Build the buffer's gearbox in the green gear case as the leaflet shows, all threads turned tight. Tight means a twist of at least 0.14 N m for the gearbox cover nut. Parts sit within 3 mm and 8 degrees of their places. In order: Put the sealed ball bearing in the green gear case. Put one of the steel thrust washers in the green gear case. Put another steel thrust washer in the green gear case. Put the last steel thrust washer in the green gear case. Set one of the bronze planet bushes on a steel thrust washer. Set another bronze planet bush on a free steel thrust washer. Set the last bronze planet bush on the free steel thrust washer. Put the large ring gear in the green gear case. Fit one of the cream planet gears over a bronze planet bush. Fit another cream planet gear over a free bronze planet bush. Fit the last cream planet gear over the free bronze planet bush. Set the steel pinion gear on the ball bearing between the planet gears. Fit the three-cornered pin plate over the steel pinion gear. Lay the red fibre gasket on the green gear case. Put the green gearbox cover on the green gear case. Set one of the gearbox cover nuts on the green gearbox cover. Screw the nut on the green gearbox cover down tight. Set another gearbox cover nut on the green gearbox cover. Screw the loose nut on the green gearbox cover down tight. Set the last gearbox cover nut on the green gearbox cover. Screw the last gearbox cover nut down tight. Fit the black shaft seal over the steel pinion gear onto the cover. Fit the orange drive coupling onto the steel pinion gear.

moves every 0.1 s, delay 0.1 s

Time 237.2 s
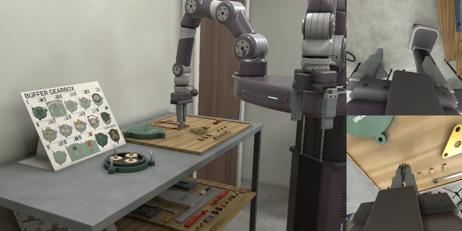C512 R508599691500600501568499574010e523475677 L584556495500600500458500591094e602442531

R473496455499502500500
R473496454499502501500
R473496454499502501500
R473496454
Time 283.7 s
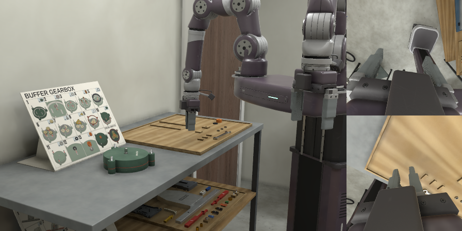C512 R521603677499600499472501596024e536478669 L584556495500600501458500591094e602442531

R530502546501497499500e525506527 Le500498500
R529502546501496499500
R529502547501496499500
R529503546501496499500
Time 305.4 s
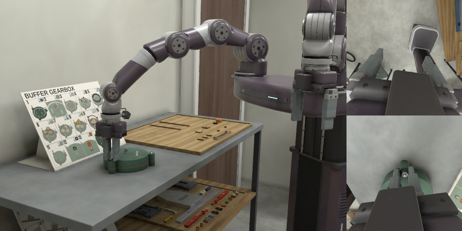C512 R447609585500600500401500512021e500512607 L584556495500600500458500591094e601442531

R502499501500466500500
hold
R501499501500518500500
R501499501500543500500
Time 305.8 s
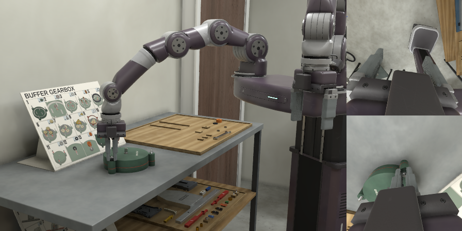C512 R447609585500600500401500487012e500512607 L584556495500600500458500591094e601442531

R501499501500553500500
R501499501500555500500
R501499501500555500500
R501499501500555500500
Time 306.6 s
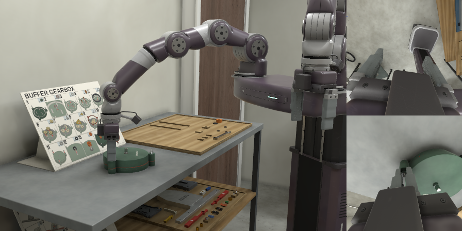C512 R447609585500600500503500600012e500512607 L584556495500600500458500591094e601442531

R502499500500554500500
R502499500500554500500
R501499500500554500500
R501499500500554500500
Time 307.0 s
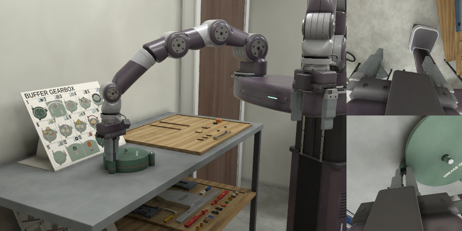C512 R447609585500600500569500572012e500512607 L584556495500600500458500591094e601442531

R501499500500555500500
R501499500500554501500
R501499500500554501500
R501499500500554500500
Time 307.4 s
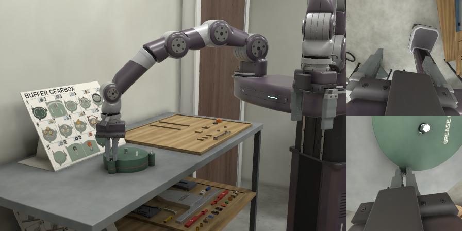C512 R447609585500600500600500497012e500512607 L584556495500600500458500591094e601442531

R501499500500550500500
R501499500500542501500
R501499500500528501500
R501499500500514500510
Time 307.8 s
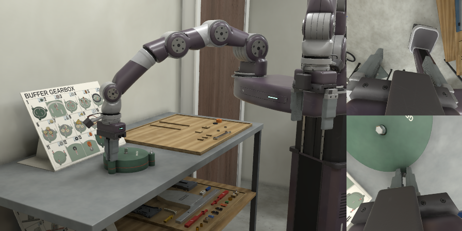C512 R447609585500600500573500431012e500512607 L584556495500600500458500591094e601442531

R501499500500507500509
R501499500500505500500
hold
R501499501
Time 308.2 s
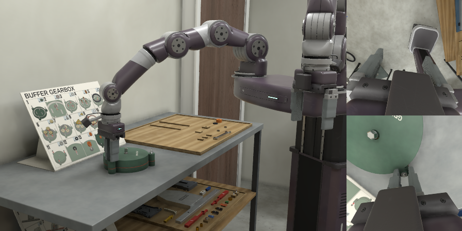C512 R447609585500600500567500425021e500512606 L584556495500600500458500591094e601442531

hold
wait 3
R501499501499477500500
R501499501499454500500
R501499501500446500500e502503501 Le500499499
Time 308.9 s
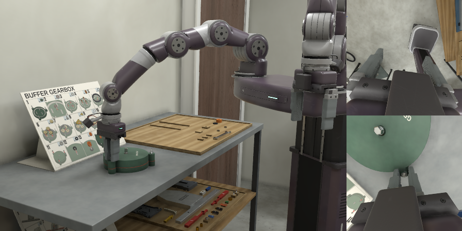C512 R447609585500600500588500453021e500512607 L584556495500600500458500591094e601442531

R501499500500447501500
R501499500500446500500
R501499501500446500500
R500499501500447500500
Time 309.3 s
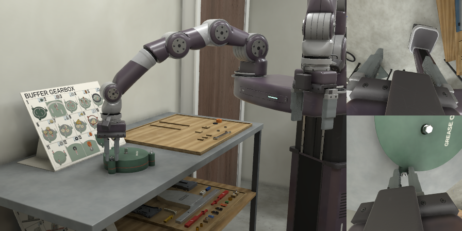C512 R447609585500600500597500523021e500512607 L584556495500600500458500591094e601442530

R501499501500446500500
R501499500500446500500
R501499501500446500500
R501499501500447500500
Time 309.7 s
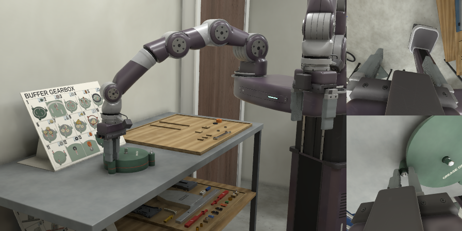C512 R447609585499600500549500587021e500512607 L584556495500600500458500591094e601442531

R501499501500447500500
R500499500500447500500
R500499500500447500500
R501499501500446500500
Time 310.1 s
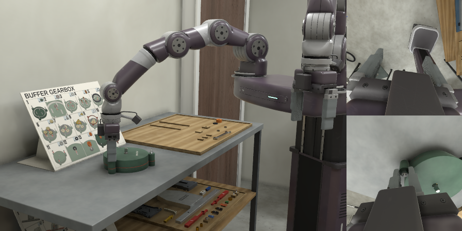C512 R447609585499600500459500591021e500512607 L584556495500600500458500591094e601442531

R501499501500446500500
R501499501500446500500
R501499501500447500500
R501499501500446500500
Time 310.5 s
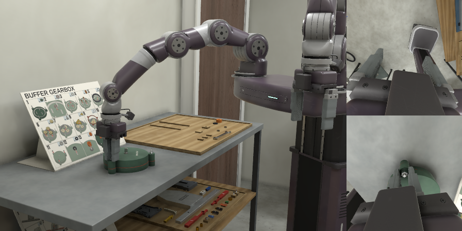C512 R447609585500600499405500532021e500512607 L584556495500600500458500591094e601442531

R501499500500450500486
R501499500500466500500
R501499501500488501500
R501499501500518501500
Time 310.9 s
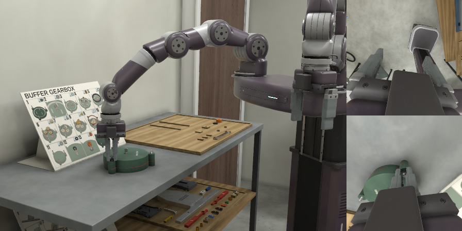C512 R447609585500600499402500482012e500512607 L584556495500600500458500591094e601442531

R501499501500543500500
R501499501500553500500
R501499501500554500500
R501499501500554500500
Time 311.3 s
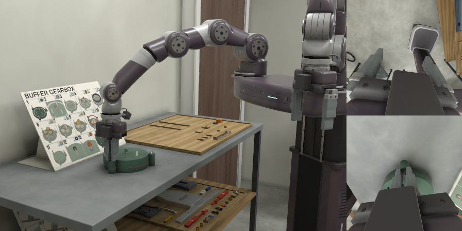C512 R447609585499600500410500544012e500512607 L584556495500600500458500591094e601442531

R501499501500554500500
R501499501500555500500
R501499501500554500500
R502499500500554500500
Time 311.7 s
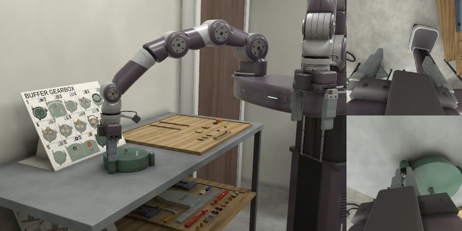C512 R447609585500600500483500598012e500512607 L584556495500600500458500591094e601442531

R502499500500554500500
R502499500499555500500
R502499500499555500500
R501499500500554500500
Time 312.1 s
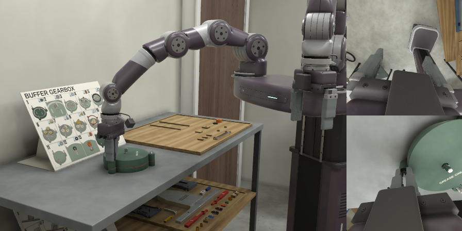C512 R447609585500600500553500585012e500512607 L584556495500600500458500591094e601442531

R501499500500555500500
R501499500500554500500
R501499500500554500500
R501499500500554500500
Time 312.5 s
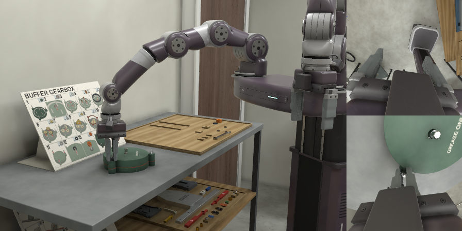C512 R447609585500600500599500517012e500512607 L584556495500600500458500591094e601442531

R501499500500553501500
R501499500500549501500
R501499500500543500500
R501499500500528500500
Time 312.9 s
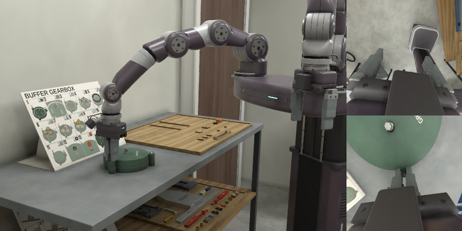C512 R447609585500600500578500437012e500512607 L584556495500600500458500591094e601442530

R501499500500514500510
R501499500500507500509
R501499500500505500500
hold
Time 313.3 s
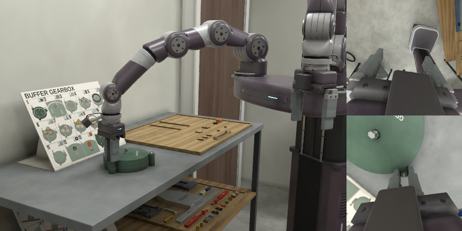C512 R447609585500600500567500426021e500512606 L584556495500600500458500591094e601442531

hold
hold
hold
R501499501500477500500
R500499501500454500500
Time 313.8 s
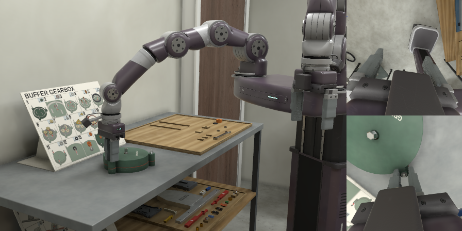C512 R447610585500600500577500436021e500512606 L584556495500600500458500591094e601442531

R500499501499447500500
R501499501499447500500
R501499501500447500500
R501499500500447500500
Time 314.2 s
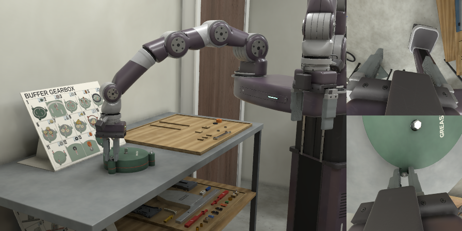C512 R447609585500600500600500502021e499512607 L584556495500600500458500591094e601442531

R501499500500446500500
R501499501500446500500
R501499501500447500500
R501499501500446500500
